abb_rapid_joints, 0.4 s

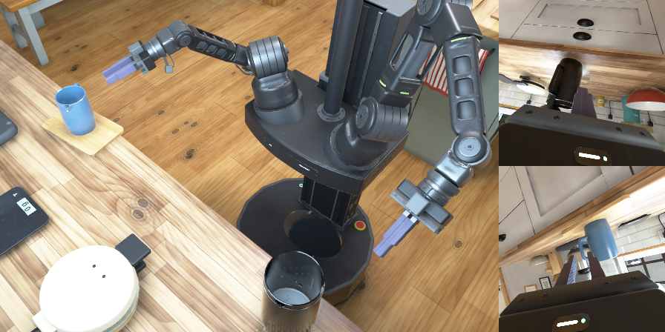R joints 129 116 121 139 -120 56 14, 395 -557 1008, 90 -33 -30, 37 92 10, 27. L joints 44 -29 -4 132 43 45 -91, 396 406 1089, 76 -13 -64, 18 98 0, 0. Torso joints 536. Camera 918 515 1900, -48 -43 -77, -68 74 0
T_ROB_R: MoveAbsJ [129.4,115.8,121.4,139.5,-119.8,56.3,13.7], vmax, fine, tool0;
T_ROB_R: g_MoveTo 27.3;
T_ROB_L: MoveAbsJ [44.3,-28.8,-4.3,131.8,42.5,44.6,-90.6], vmax, fine, tool0;
T_ROB_L: g_MoveTo 0.0;
Set_torso [535.6];

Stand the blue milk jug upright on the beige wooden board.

Stop;
